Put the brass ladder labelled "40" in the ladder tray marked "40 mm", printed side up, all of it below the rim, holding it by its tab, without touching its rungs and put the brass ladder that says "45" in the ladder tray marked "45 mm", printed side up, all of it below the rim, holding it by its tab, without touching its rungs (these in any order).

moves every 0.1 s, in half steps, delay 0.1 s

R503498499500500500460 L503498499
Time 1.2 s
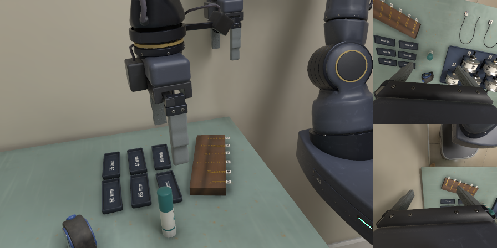C528 R521556449500600500528500404110e598484459 L490560353500600500528500404110e564494330

R503504495500502500460 L506498492
R503514490500502500460 L510498480
R502532479500506500460 L520498461
R504550466500512500460 L530500443
R504566457500520500460 L534498434
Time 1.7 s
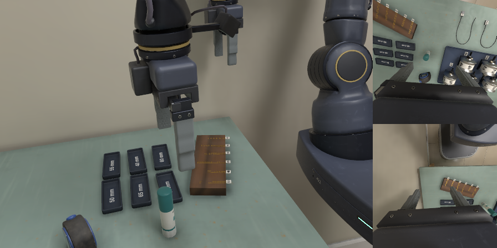C528 R521562445501600500523500403070e596484459 L493560346500600500528500404110e569492326

R504580450499526502460 L532498438
R504586450499530502463 L526498455
R503590452500532500500 L518498469
R504586457500528500500 L510498485
R503582463499524502500
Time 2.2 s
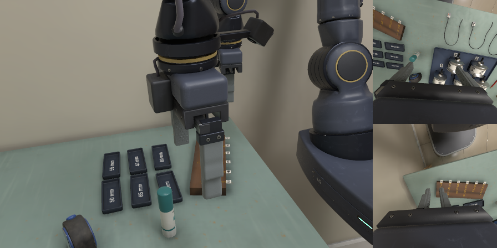C528 R521585432501600500498500400022e581484459 L499559335500600500528500404110e575489320

R503574472499520502500 L503500499
R501560480499512502500
R502544488499506502500
R503526495 L503498499
R503514499
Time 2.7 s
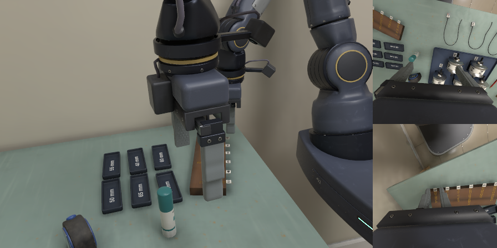C528 R522600428500600500487500401022e568485458 L499560335501600500528500404110e575489320

hold
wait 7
L503498499
R503498499 L504498500
hold
L503498499
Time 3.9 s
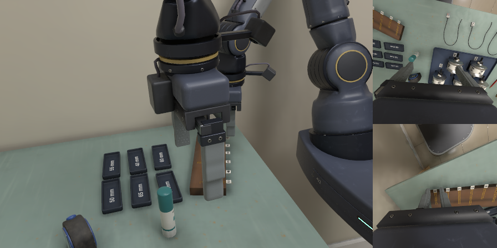C528 R522600428500600500487500401022e568485458 L499559335501600500528500404110e575489320

hold
R502498501500500500495
R502504501
R501510498501500498495
R501516498501500498495
R500516500
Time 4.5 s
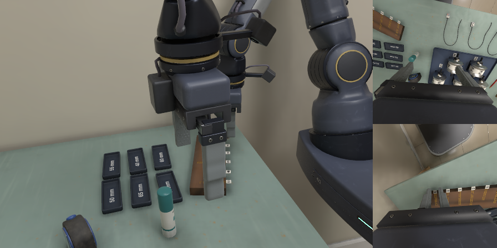C528 R522602428501600500487500401017e565486458 L499559335501600500528500404110e575489320

R502514501
R503508499
R503504499
hold
hold
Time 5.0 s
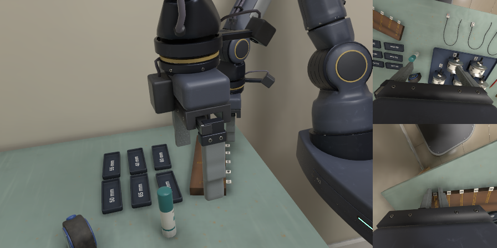C528 R522605428501600500487500401016e563486457 L499559335500600500528500404110e575489320

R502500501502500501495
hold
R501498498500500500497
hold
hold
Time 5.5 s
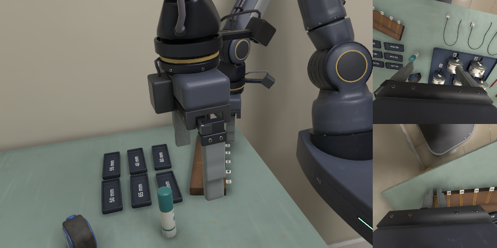C528 R522605428500600500487501401009e562486457 L499559335501600500528500404110e575489320

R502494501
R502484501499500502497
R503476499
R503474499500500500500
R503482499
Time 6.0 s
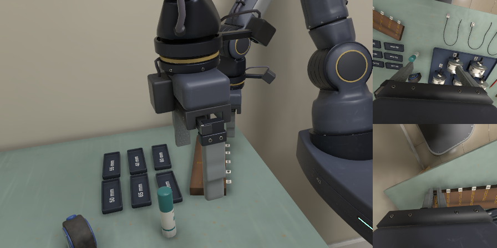C528 R522601428500600500487500401010e567485458 L499559335501600500528500404110e575489320

R503490499500500500504
hold
hold
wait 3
R494498490500504500500
R484494478500510500500
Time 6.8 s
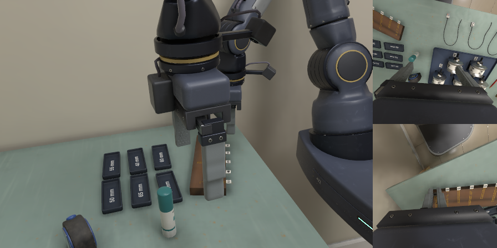C528 R522600428500600500487500401009e567485458 L499559335501600500528500404110e575489320

R470492462500522500500
R460490447500534500500
R454492437500544500500
R453494435499550502500
R455496436499554502500
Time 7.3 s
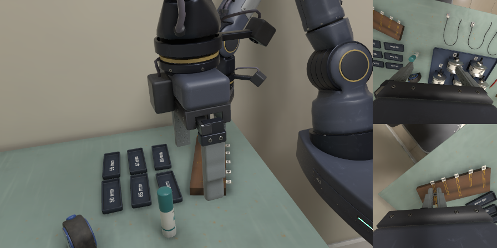C528 R512598415501600500460501408009e554488453 L499559335500600500528500404110e575489320

R455498438500554500500
R456498441500554500500
R458498442499554502500
R456500441501556503500
R454500437500554500500
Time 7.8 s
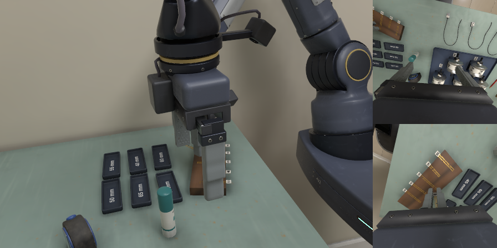C528 R500598399500600500421500439009e542491441 L499559335500600500528500404110e575489320

R451502434499552502500e454524449
R453506435499546502500
R458512442499534502500
R469516457499520502500
R480518474499510502500
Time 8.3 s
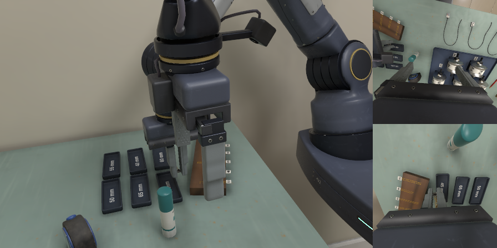C528 R488600383500600500403500474009e532497429 L499559335500600500528500404110e575489320

R491516486
R497508496
hold
R502500501
hold
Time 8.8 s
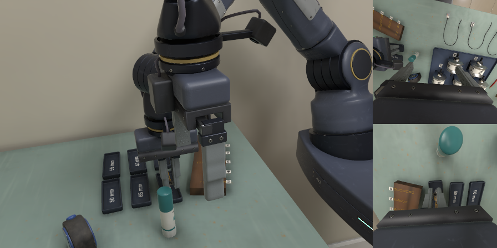C528 R486603380500600500403500477009e530499427 L499559335500600500528500404110e575489320

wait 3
R499506497
R497512496
R498518499
R500518500
R502518501
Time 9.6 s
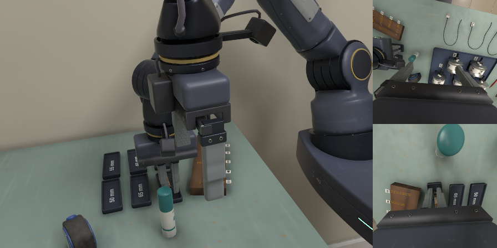C528 R485606380500600500403500477009e529500425 L499559335500600500528500404110e575489320

R502512501
R502506501
R502502501500500500510
R502502501500500500503
hold
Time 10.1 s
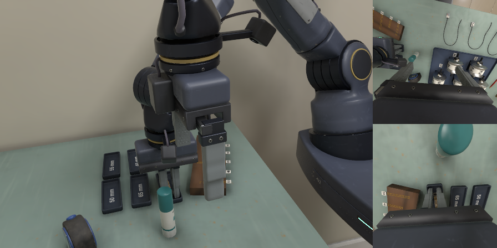C528 R485609380500600500403500477009e528501425 L499559335500600500528500404110e575489320

hold
hold
hold
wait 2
R502486501
R504474500500498500500
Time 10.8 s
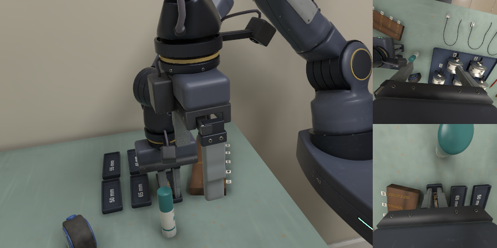C528 R485609380500600500403500477012e528501425 L499559335500600500528500404110e575489320

R511458501500486500500
R521452507500472500500
R534458513500460500500
R545472517500452500510
R548488516500448500500
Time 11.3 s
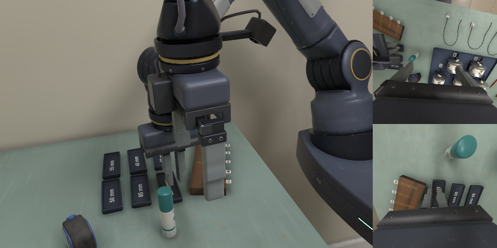C528 R490599382500600500410500456012e534495431 L499559335501600500528500404110e575489320

R548494516500446500500e516490531
R546498515501444498500e512494529
R546498515501446498500e514494525
R546498515500446500500e517492524
R548500516500448500500e517490524
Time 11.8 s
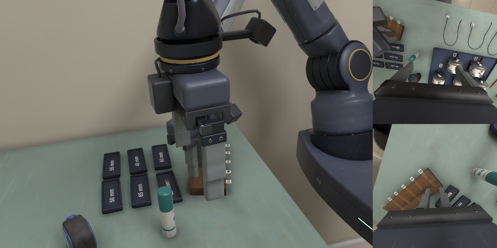C528 R502598386500600500442500419022e539493439 L499559335501600500528500404110e575489320

R550500517500448500500
R550502517500454500500
R546504515500462500500
R544506516501472498500
R530508511501484498500
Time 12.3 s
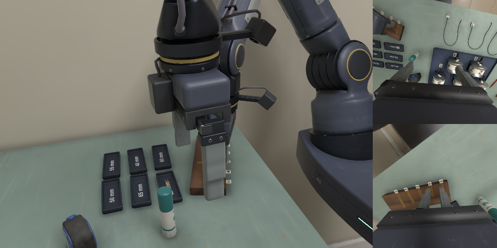C528 R514599390500600500479500402022e544490444 L499559335501600500528500404110e575489320

R521508507500494500500
hold
R504502500
hold
R502500501
